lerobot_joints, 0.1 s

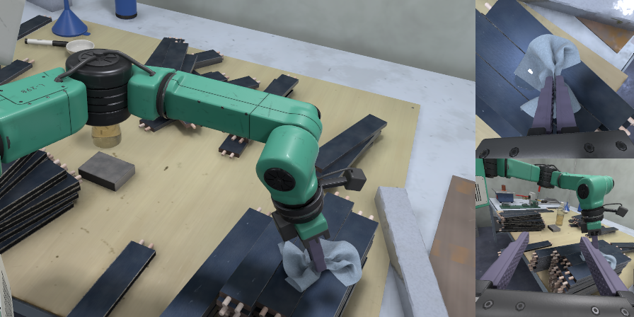R joints 35 60 -45 89 -27 79 -98, 411 -104 292, -16 98 -7, 99 17 4, 80. L joints 84 39 -85 83 -108 73 40, 553 106 150, 36 -4 -93, -9 -100 1, 3. Torso joints 777. Camera 183 -310 755, 36 70 -61, 91 -40 8
{"right_j1.pos": 34.6, "right_j2.pos": 60.2, "right_j3.pos": -44.9, "right_j4.pos": 89.5, "right_j5.pos": -27.1, "right_j6.pos": 78.9, "right_j7.pos": -98.1, "right_grip.pos": 100, "left_j1.pos": 83.9, "left_j2.pos": 38.9, "left_j3.pos": -85.2, "left_j4.pos": 83.0, "left_j5.pos": -108.4, "left_j6.pos": 73.4, "left_j7.pos": 40.5, "left_grip.pos": 4, "t1.pos": 777.2}

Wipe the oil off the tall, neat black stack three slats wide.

{"right_j1.pos": 34.6, "right_j2.pos": 60.2, "right_j3.pos": -44.9, "right_j4.pos": 89.4, "right_j5.pos": -27.1, "right_j6.pos": 78.9, "right_j7.pos": -98.1, "right_grip.pos": 100, "left_j1.pos": 83.8, "left_j2.pos": 38.9, "left_j3.pos": -85.3, "left_j4.pos": 82.9, "left_j5.pos": -108.4, "left_j6.pos": 73.3, "left_j7.pos": 40.4, "left_grip.pos": 7, "t1.pos": 777.2}
